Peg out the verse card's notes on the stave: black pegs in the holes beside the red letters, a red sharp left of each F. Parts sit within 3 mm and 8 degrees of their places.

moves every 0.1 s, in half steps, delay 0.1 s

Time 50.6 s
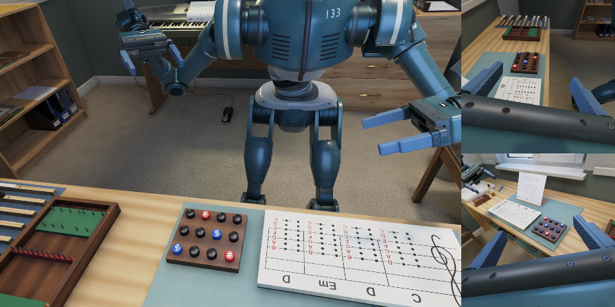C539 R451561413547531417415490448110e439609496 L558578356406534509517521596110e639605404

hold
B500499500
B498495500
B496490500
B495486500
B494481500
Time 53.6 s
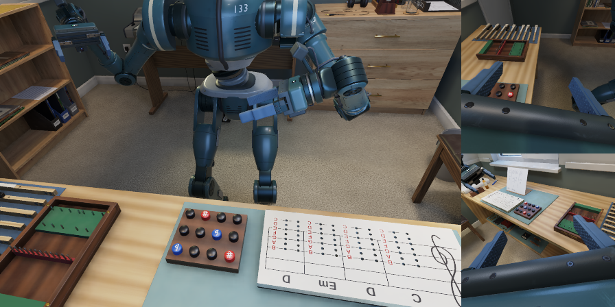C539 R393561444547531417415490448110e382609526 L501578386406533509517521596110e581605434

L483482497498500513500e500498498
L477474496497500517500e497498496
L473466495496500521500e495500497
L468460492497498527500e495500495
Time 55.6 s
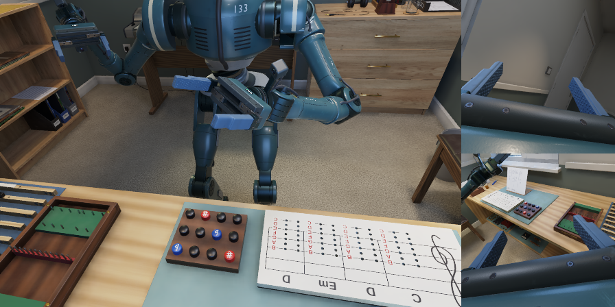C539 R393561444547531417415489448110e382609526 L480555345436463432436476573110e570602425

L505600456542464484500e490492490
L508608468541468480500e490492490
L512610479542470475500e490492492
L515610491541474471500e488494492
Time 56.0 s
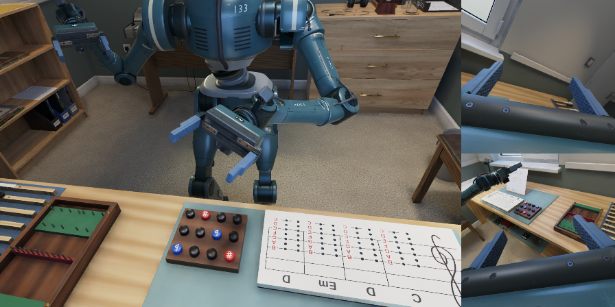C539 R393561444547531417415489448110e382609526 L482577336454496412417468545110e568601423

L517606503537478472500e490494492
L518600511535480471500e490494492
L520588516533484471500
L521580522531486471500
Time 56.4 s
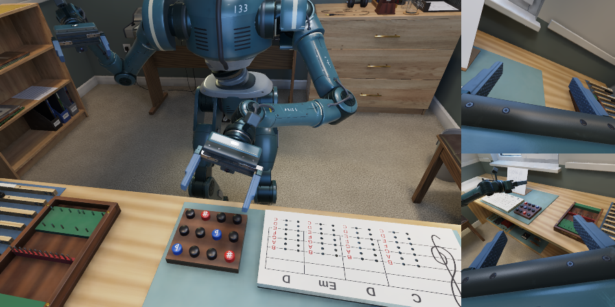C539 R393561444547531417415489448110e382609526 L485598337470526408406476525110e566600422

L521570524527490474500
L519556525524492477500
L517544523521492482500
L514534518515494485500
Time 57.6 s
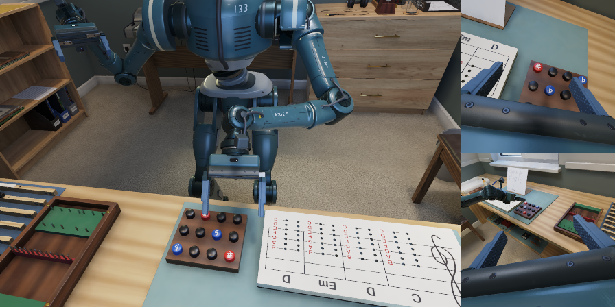C539 R393561444547531417415489448110e382609526 L492620345492559419400500509103e563600421

L499518496500500500460
L499518494500500500460
L499518494500500500460
L499520496500500500460
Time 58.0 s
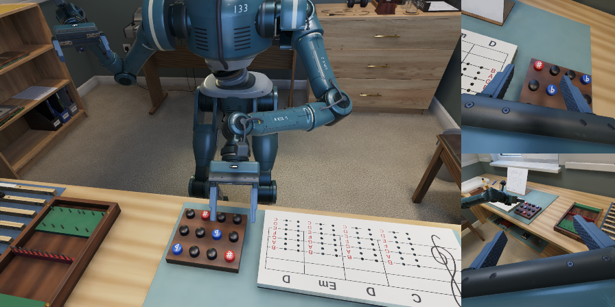C539 R393561444547531417415489448110e382609526 L492624344492559419400500509067e563601422

L499520496500500500468
L499520496
L499522496
L499524496
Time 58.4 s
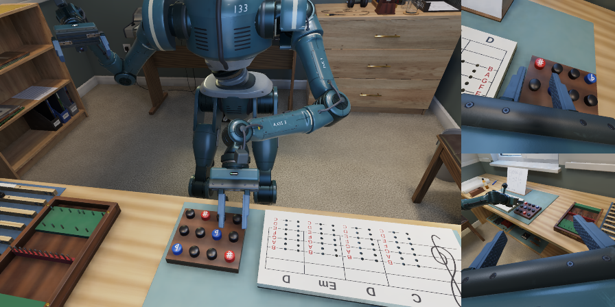C539 R393561444547531417415489448110e382609526 L492629343492559419400500509031e562602423

L500524498
L500524500
L500522500
L500516500
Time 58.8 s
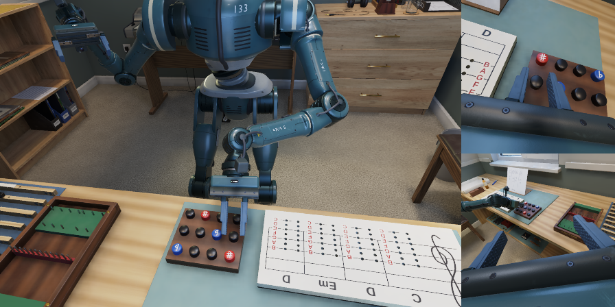C539 R393561444547531417415489448110e382609526 L491634343492559419400500509030e561604424

L500510500
hold
hold
L500500500500500500470
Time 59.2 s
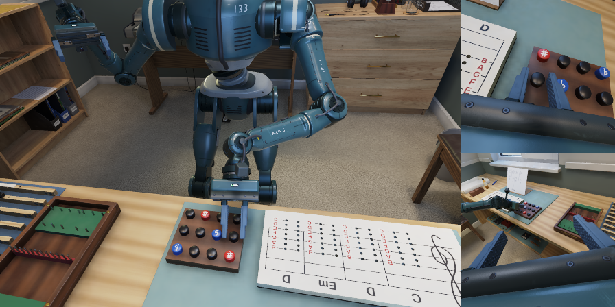C539 R393561444547531417415489448110e382609526 L491636343492559419400500509030e561604424

hold
hold
hold
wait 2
L500498500
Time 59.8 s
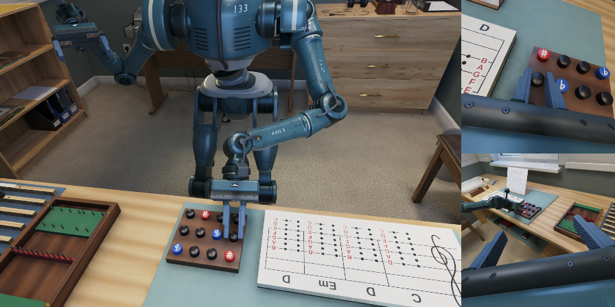C539 R393561444547531417415489448110e382609526 L491636343492559419400500509021e561604424

L500490500
L500478500
L502470500
L506464499
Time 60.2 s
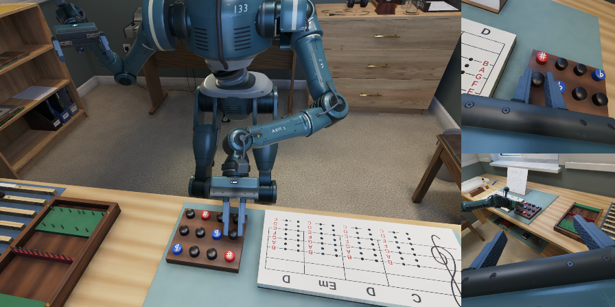C539 R393561444547531417415489448110e382609526 L492632343492558419400500509021e562603423

L516460497
L534460495
L556470493
L573480489
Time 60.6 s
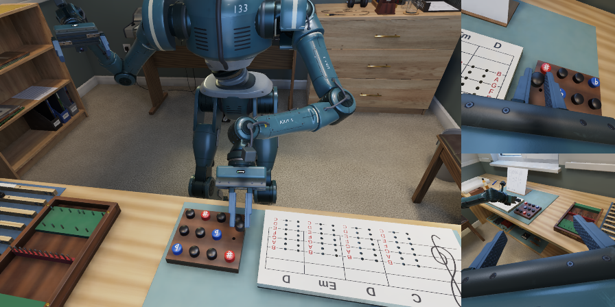C539 R393561444547531417415490448110e382609526 L499624342492559419400500509021e569599423

L587490487
L597498487
L601500486
L601500486
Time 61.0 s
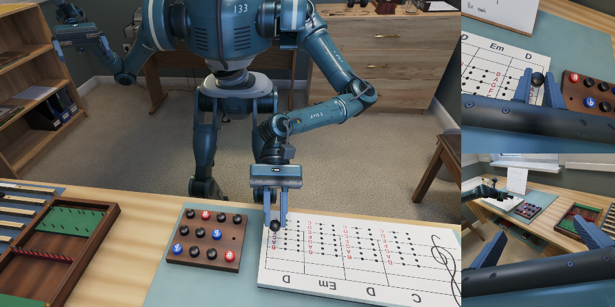C539 R393561444547531417415489448110e382609526 L520623339492559419400500509021e584595428

L601500486
L599500486
L599500486
L599498486
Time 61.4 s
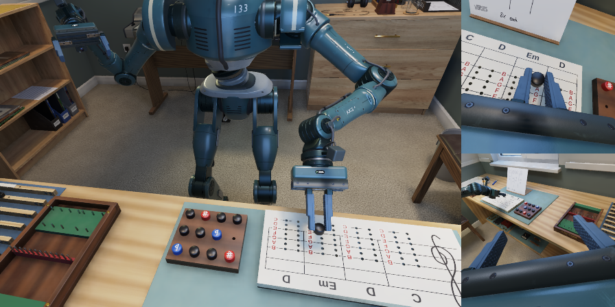C539 R393561444547531417415489448110e382609526 L542623336492559419400500510021e598589435

L601500486
L601500486
L603500485
L599502486
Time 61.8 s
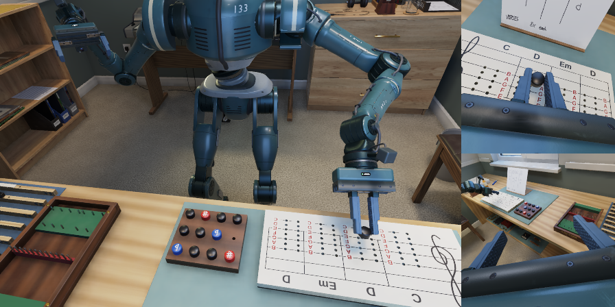C539 R393561444547531417415490448110e382609526 L562623333492559419400500510021e605584440

L586512489
L567520491
L542526494
L516524499
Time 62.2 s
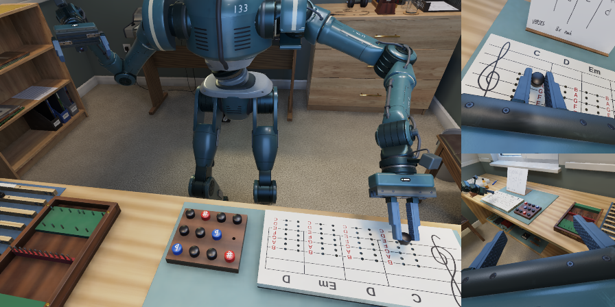C539 R393561444547531417415489448110e382609526 L580627330492559419400500510021e609579444

L502514500
hold
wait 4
L498500500
hold
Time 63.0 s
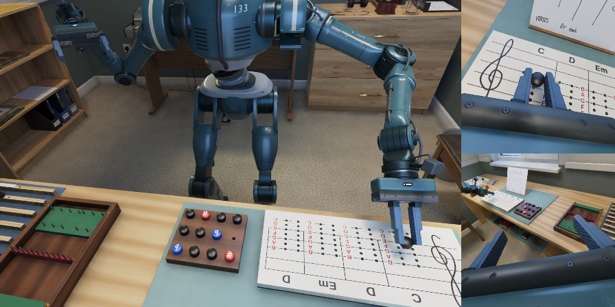C539 R393561444547531417415489448110e382609526 L580628330492559419400500510021e609580444

hold
hold
L500508500
L500516500
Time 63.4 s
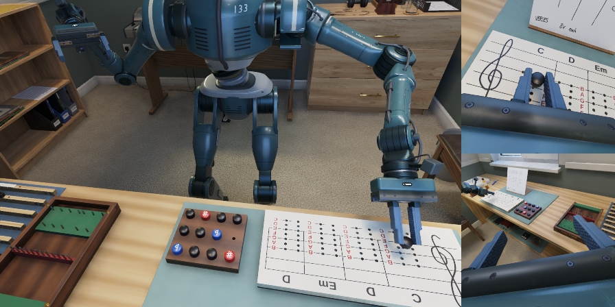C539 R393561444547531417415489448110e382609526 L580629330492559419400500510021e609580444

L500522502
L500522502
L500524500
L500524500
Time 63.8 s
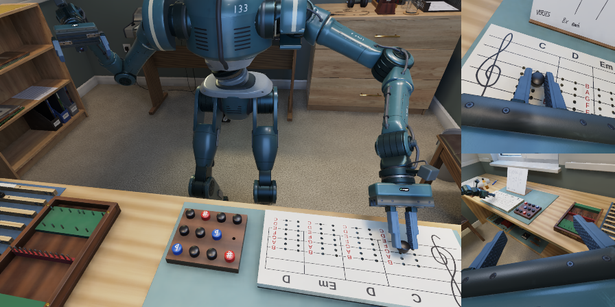C539 R393561444547531417415489448110e382609526 L580634331492559419400500509021e608582444

L500524502
L500526502500500500500
L500528502
L500526502
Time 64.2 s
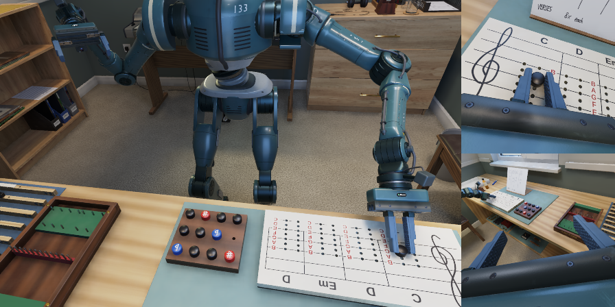C539 R393561444547531417415489448110e382609526 L580637331492557418400500509021e607584444

hold
hold
L500520502
L500514502
L500506500
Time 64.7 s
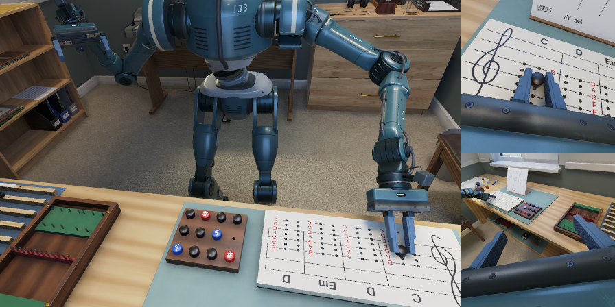C539 R393561444547531417415490448110e382609526 L580637331492557418400500509021e607584444

L500500500
L500498500
hold
hold
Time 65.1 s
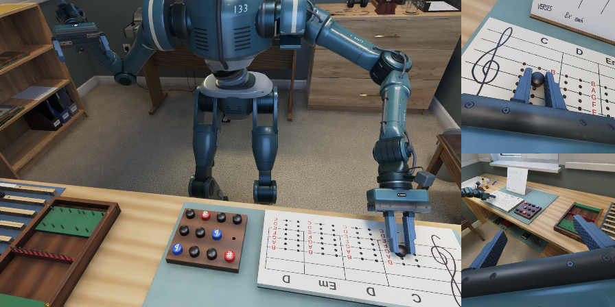C539 R393561444547531417415490448110e382609526 L580637331492558419400500509021e607584444

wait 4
L500496502500500500510
L500496502500500500509
hold
hold
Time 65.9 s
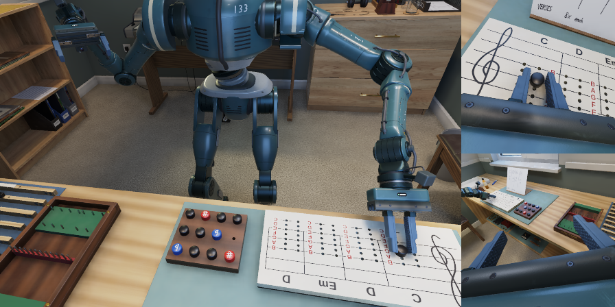C539 R393561444547531417415489448110e382609526 L580636331492558419400500510030e608583444

L500496500
L500486500
L496472501
L488458502
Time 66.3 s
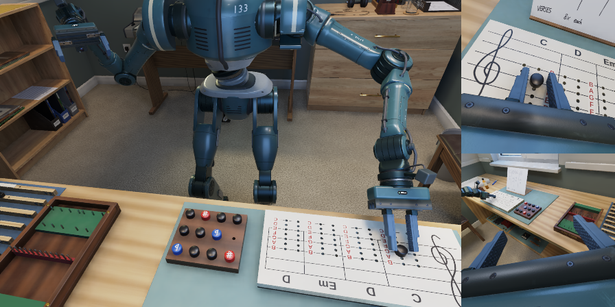C539 R393561444547531417415489448110e382609526 L580634331492559419400500509030e608582444

L473456507
L451462512
L434472515
L418484520
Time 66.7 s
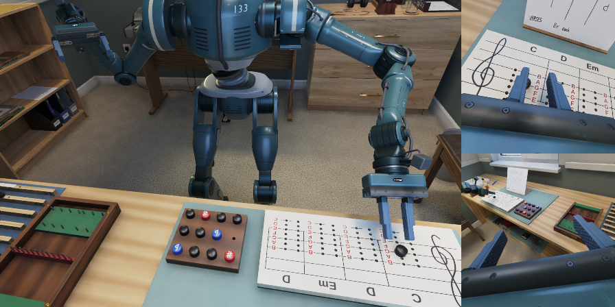C539 R393561444547531417415489448110e382609526 L572625333492558419400500509030e609581444

L407492525
L403498524
L401502524
L401502526
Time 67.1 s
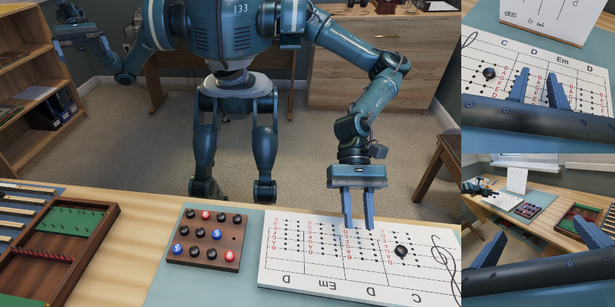C539 R393561444547531417415489448110e382609526 L551623338492558419400500509030e603587439

L399500526
L401500524
L401502524
L401500526
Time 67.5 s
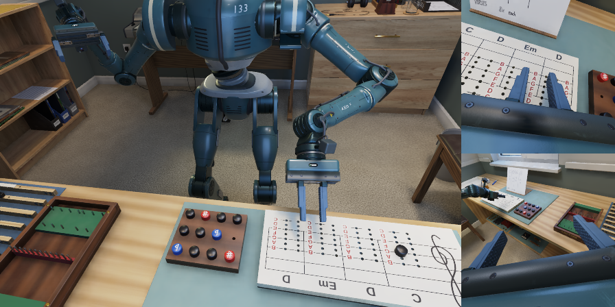C539 R393561444547531417415489448110e382609526 L529623344493558419400500509030e592594433

L401500526502500500500
L399502526
L401502524
L401500524
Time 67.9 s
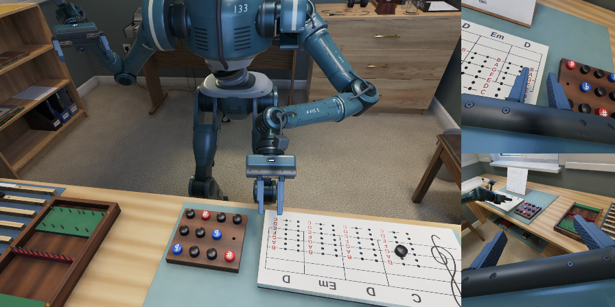C539 R393561444547531417415489448110e382609526 L507623350493559420400500509030e576599426

L399500526
L399502526e414518487
L401500524e413514491
L401500526e413508493
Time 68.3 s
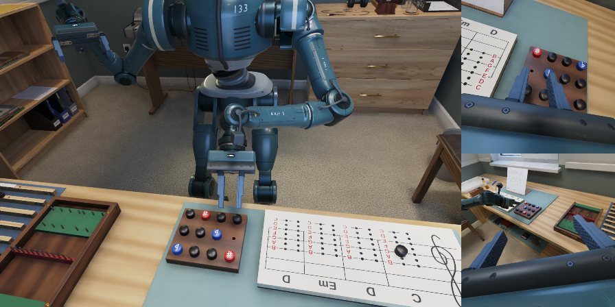C539 R393561444547531417415489448110e382609526 L485623355493559420400500509030e557603422

L409506524
L424520519
L445528513
L473528507500502500500
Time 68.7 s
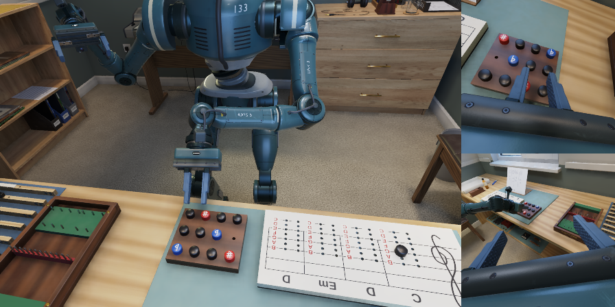C539 R393561444547531417415490448110e382609526 L466626360493559420400500509030e541604423

L493520504
L500508500
hold
hold
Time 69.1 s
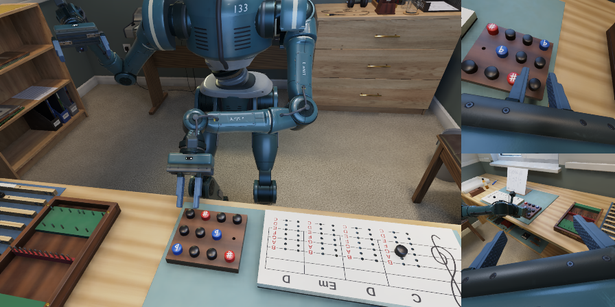C539 R393561444547531417415489448110e382609526 L464629361492559420400500510030e541605423

hold
hold
L500502500
hold
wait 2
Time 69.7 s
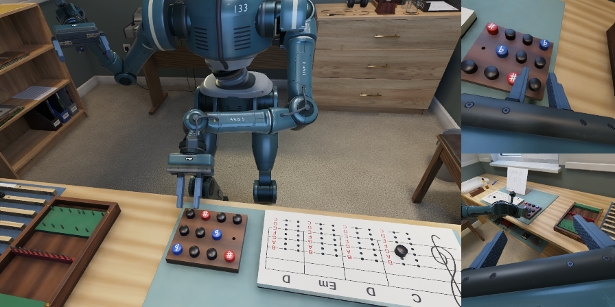C539 R393561444547531417415489448110e382609526 L464630361492559420400500510030e541605423

L502508498
L502516498
L500520500500498500500
L500522502
L500520502
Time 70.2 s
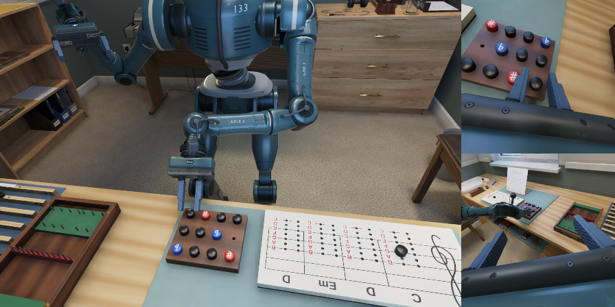C539 R393561444547531417415489448110e382609526 L464633360493559419400500509030e541606424

L500514500
L500510498
L500506500
hold
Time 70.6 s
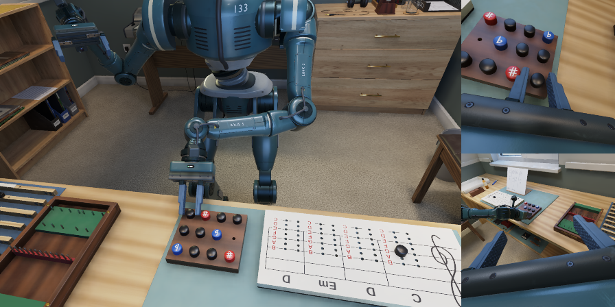C539 R393561444547531417415489448110e382609526 L464636360493559420400500509030e541607425

L500500500
L500500500500500500470
hold
hold
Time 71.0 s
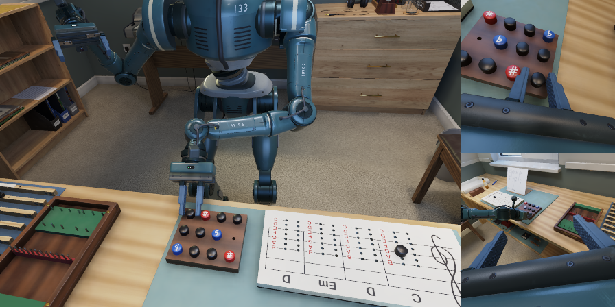C539 R393561444547531417415489448110e382609526 L464636360493559420400500509024e541607425

hold
L500498500
L500488500
L500478500
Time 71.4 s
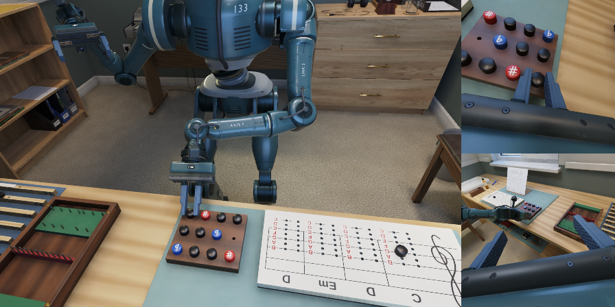C539 R393561444547531417415489448110e382609526 L464636360493559420400500509021e541606425

L502468500
L506460499
L522460496
L539462490
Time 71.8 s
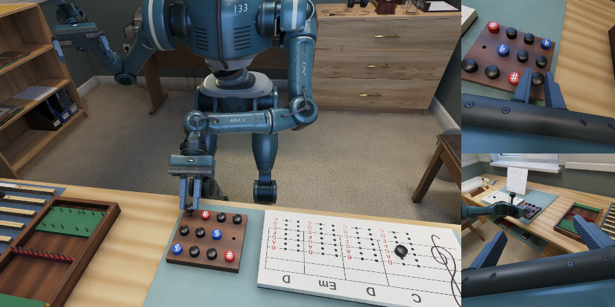C539 R393561444547531417415489448110e382609526 L465628360493559420400500509021e543604423

L562470485
L580480484
L595492483
L602498480
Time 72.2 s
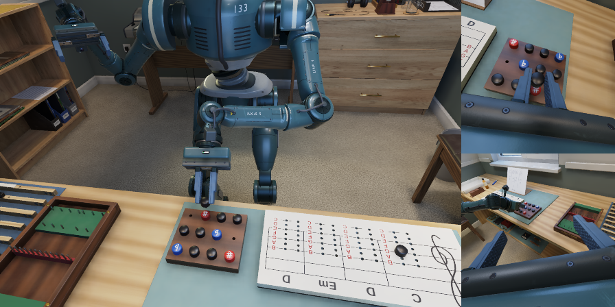C539 R393561444547531417415489448110e382609526 L480622357493559419400500509021e558603422

L606500479
L604500479
L602500480
L604500479
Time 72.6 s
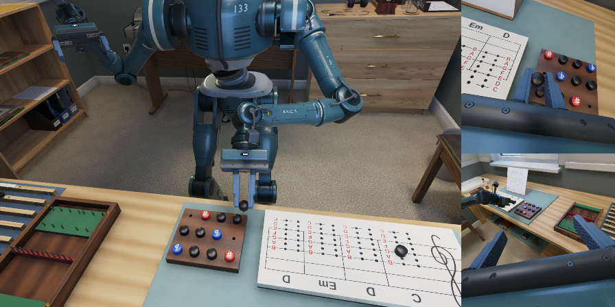C539 R393561444547531417415490448110e382609526 L504622352493559420400500509021e579599427

L604500479
L604502479
L604500477
L604498479
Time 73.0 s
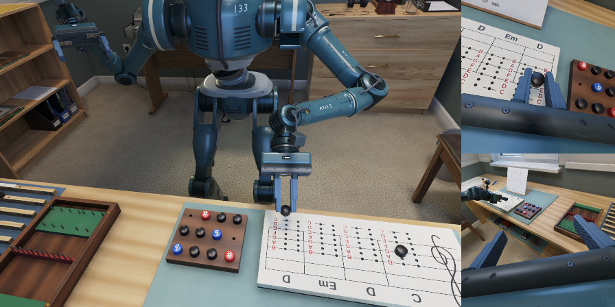C539 R393561444547531417415490448110e382609526 L527623348493559420400500509021e595592435

L606498479
L606500479
L604500479
L604500479
